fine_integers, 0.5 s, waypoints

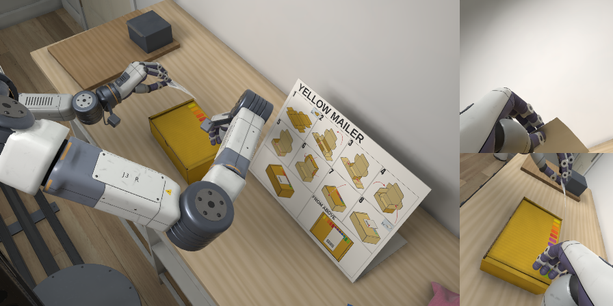R 526 -158 983, -13 -8 -99, 17 98 -10, 56, tips 15 11 124, 21 83 125, 4 82 125, -13 83 122, -28 85 109. L 519 98 1039, 86 -11 -50, -51 -10 -86, 0, tips 15 -43 123, 21 -53 125, 4 -54 125, -12 -50 121, -27 -51 110. Base. Camera 72 -798 1907, 38 51 -77, 80 -60 0
52626,-15765,98303,-2638,-30058,1343,5620,1539,1130,12447,2063,8259,12503,393,8241,12535,-1290,8290,12168,-2783,8462,10947,51908,9764,103888,-16553,15963,-10726,0,1508,-4281,12344,2119,-5346,12543,378,-5448,12487,-1195,-5030,12132,-2713,-5103,10957,0,0,0

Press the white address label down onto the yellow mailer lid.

52660,-15831,98348,-2576,-30076,1429,5622,1549,1158,12454,2059,8324,12536,393,8224,12532,-1293,8300,12170,-2783,8460,10948,50092,-1985,102657,-16651,16015,-10933,0,1708,-5080,12144,2047,-4567,12247,478,-5048,12287,-1190,-5011,12123,-2707,-5099,10958,2,12,-2
